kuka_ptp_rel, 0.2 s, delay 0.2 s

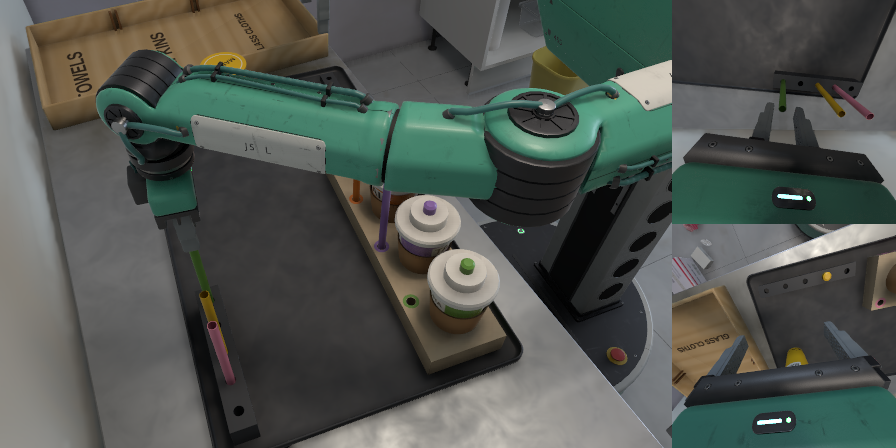R joints 84 79 -83 124 -91 91 -132, 447 -395 955, 0 0 -100, 6 100 0, 109. L joints 91 7 -89 45 90 -91 32, 780 73 964, 0 0 -100, 9 100 0, 28. Torso joints 605. Camera 764 570 1516, -22 -61 -76, -94 35 -1

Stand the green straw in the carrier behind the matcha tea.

L: PTP_REL {A1 -1.31, A2 -0.13, A3 -0.03, A4 -0.17, A5 -0.76, A6 1.08, A7 -0.03}
